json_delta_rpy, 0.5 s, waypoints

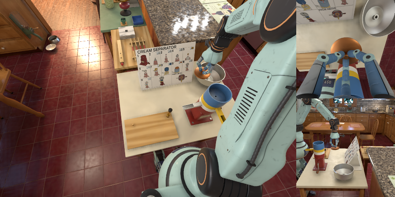R 456 -190 265, 1 0 -100, -53 -85 -1, 10, tips 0 -12 146, 13 7 146, -11 7 146. Base. Camera 36 200 795, 47 -7 -88, -15 -99 0

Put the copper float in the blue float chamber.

{"arm": {"position": {"x": -83.7, "y": -2.9, "z": 87.3}, "rotation": {"roll": 0.1, "pitch": 0.3, "yaw": 0.0}, "grip": 0.00, "thumb": {"thumb_x": 0.0, "thumb_y": 10.2, "thumb_z": -5.3}, "index": {"index_x": -13.4, "index_y": -7.2, "index_z": -7.4}, "middle": {"middle_x": 13.7, "middle_y": -8.8, "middle_z": -8.8}}}
